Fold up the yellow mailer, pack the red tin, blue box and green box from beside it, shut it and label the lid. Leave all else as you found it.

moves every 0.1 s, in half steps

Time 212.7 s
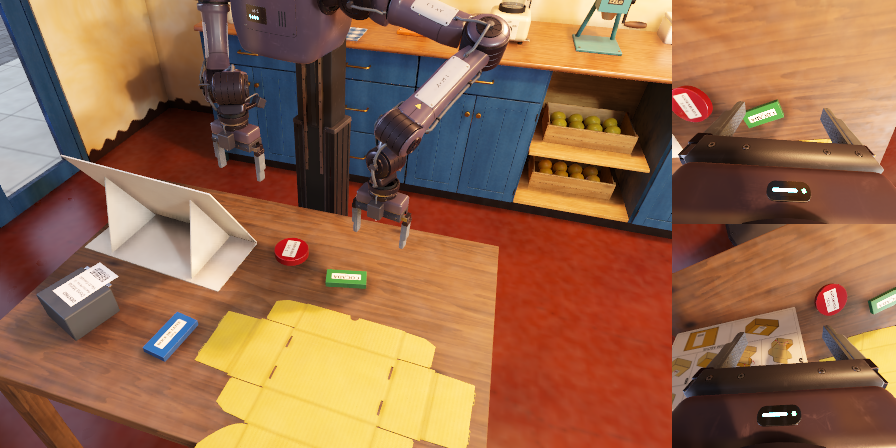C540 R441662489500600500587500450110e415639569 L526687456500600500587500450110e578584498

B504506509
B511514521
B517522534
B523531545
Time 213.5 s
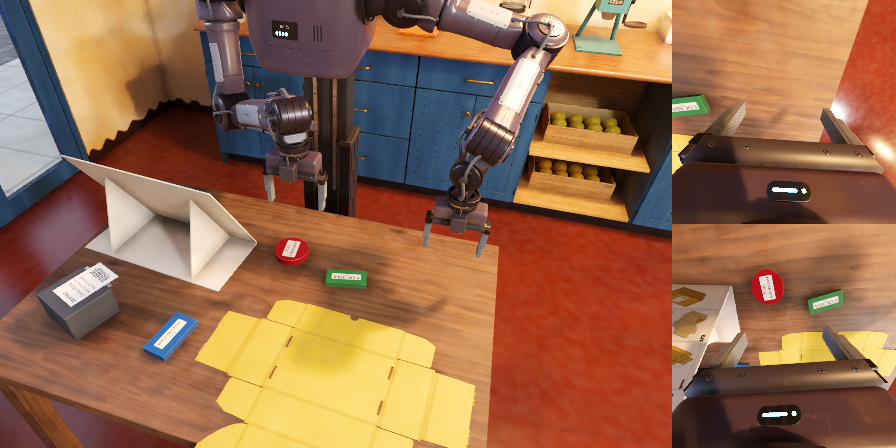C540 R482662454500600500597500476110e433639528 L573687445500600500597500476110e608584499

B536551575
B535551575
B534549571
B531545565
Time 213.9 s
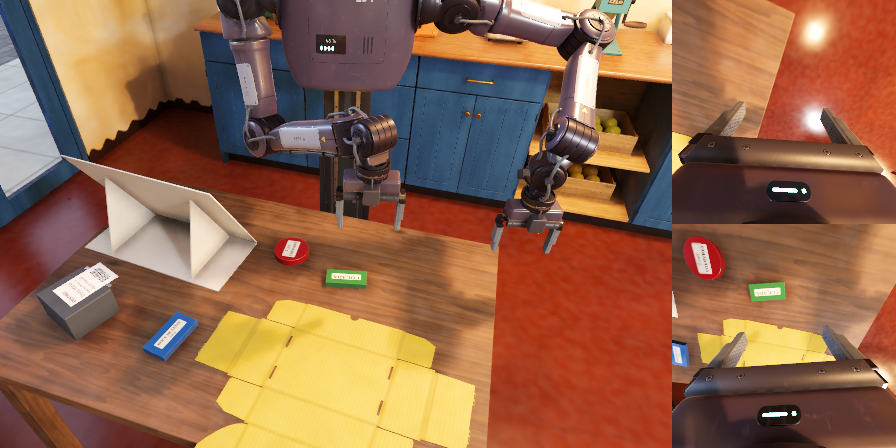C540 R522662435500600500600500498110e458639497 L612687447499600500600501498110e635584507

B528538557
B524532548
B519525537
B512516525
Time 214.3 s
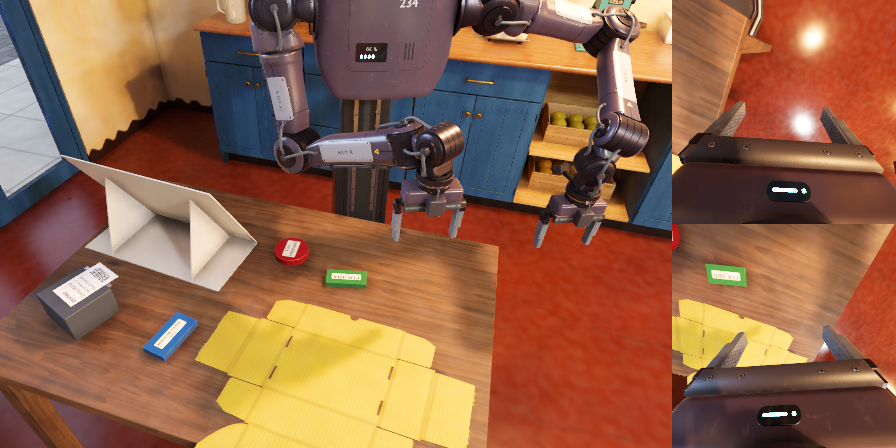C540 R548662428499600500599501511110e477639479 L636687452499600500599501511110e651584516

B506507512
hold
hold
hold
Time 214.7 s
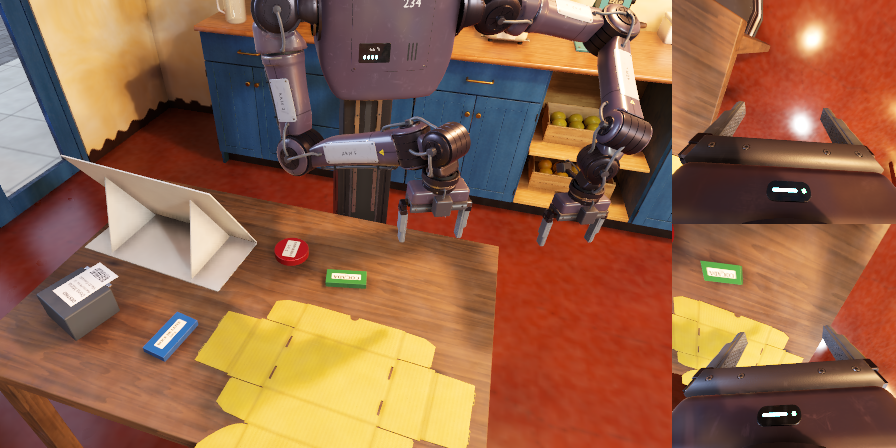C540 R549662428500600500599500512110e480639477 L636686453500600500599500512110e653584517

hold
hold
hold
hold
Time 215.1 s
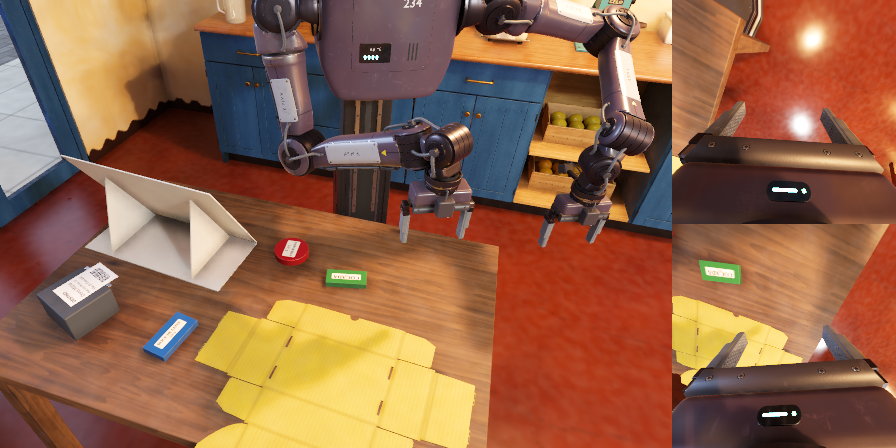C540 R550662428500600500599500512110e481639476 L637687453499600500599500512110e653584517

hold
hold
hold
E488500
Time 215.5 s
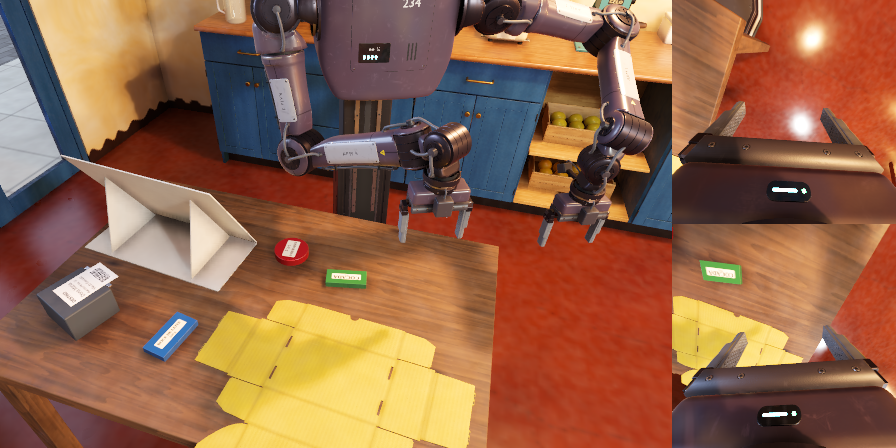C540 R549662428500600500599500512110e480639477 L637687453500600500599500512110e653584517

E462500
E429500
E400499
E385499
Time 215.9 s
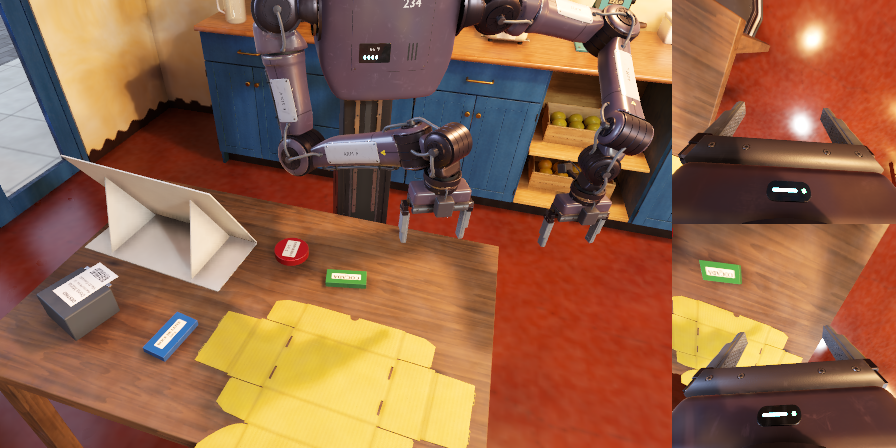C540 R550662428500600500599500512110e481639476 L637687453500600500599500512110e653584517

E388499
E409500
E443500
hold
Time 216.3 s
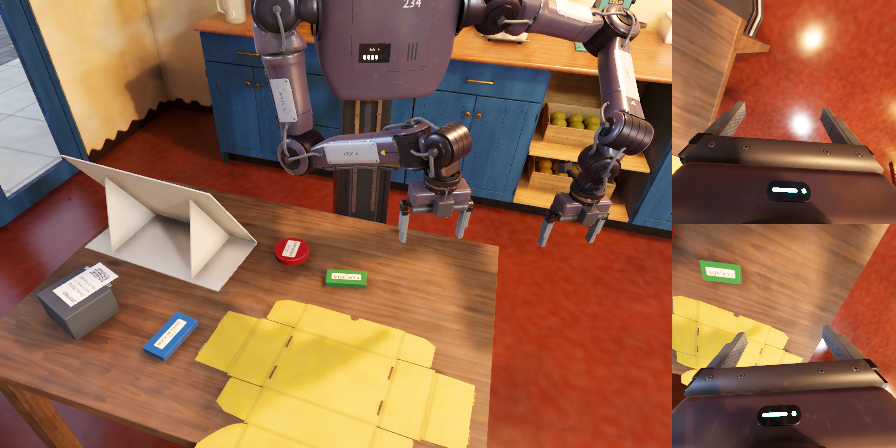C540 R550662428500600500599500512110e481639476 L637687453500600500599500512110e653584517

hold
hold
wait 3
R498498502
R498488502e504490498 L498488502e500494500
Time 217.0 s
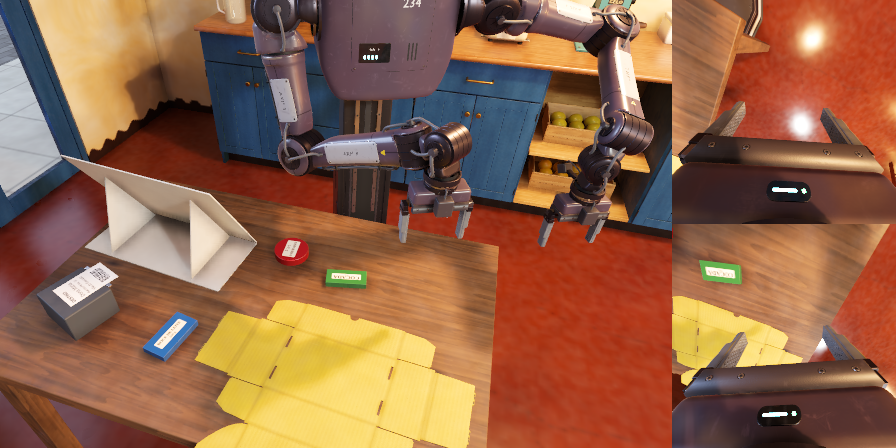C540 R550662428500600500599500512110e481639476 L637687453500600500599500512110e653584517

R498476502e504476498 L498474502e500480500
R498470502e504468498 L498468502e498474500
R496476502e502474500 L498474504e498482500
Le498494500
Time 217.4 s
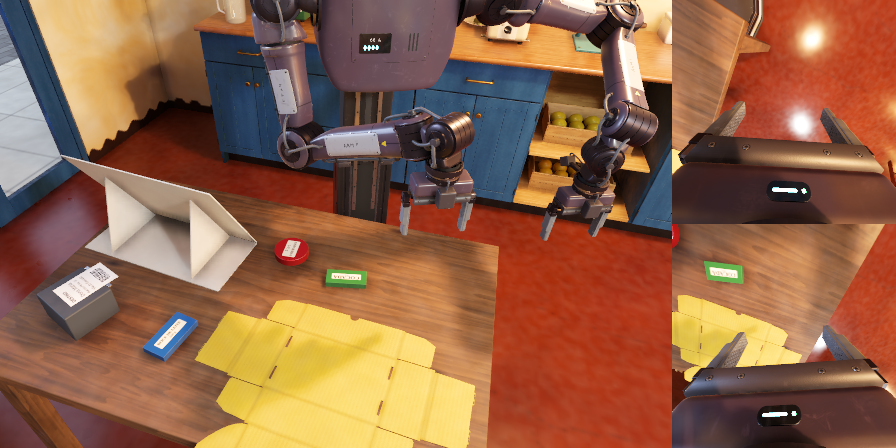C540 R550657428500600500599500512110e481634476 L637681453500600500599500512110e653579517

hold
hold
hold
hold
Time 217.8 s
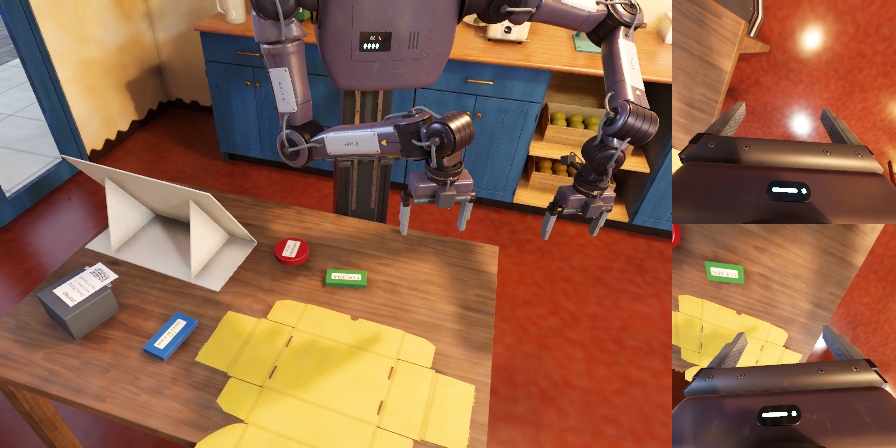C540 R550657428500600500599500512110e480634477 L637681453500600500599500512110e653579517

R472516491498504500460 L459506480498504500460
R445536480494510500460 L422516457496508500460
R435544476494512500460 L404518444494512500460
R435544476494512500500 L404518444494512500500e470574453
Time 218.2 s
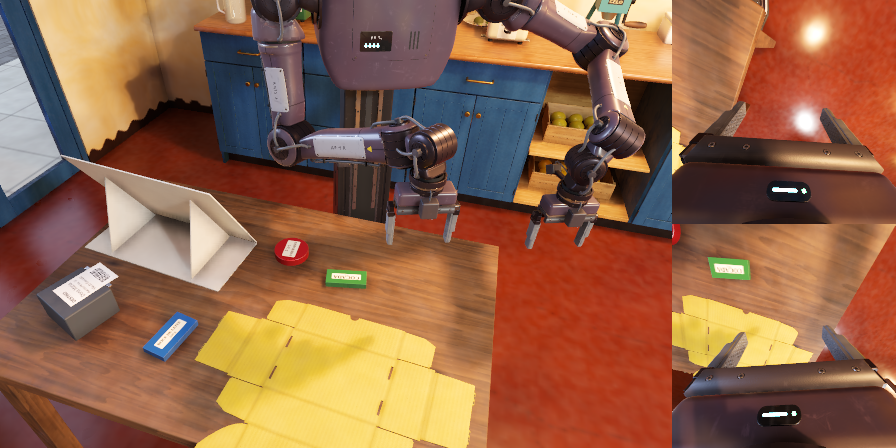C540 R541663425499600497600501507102e473635480 L624684445499600498600501507102e648594514

R437544476492512500460 L406518445494510500460e476552443
R437544476492512500460 L410518447494510500460e472548441
R439542476494512500472 L412518447494510500472
R437542478494512500500 L410520447494510500500
